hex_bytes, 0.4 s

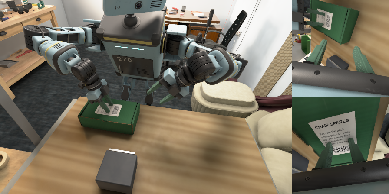R -160 517 511, 37 93 -6, 18 0 98, 36. L 56 404 464, -64 76 11, 75 65 -12, 60. Base. Camera 627, 2 66 75, 100 -3 0

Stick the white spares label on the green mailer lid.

6958007CD800800800AC37FC8047F480080080074C800800800
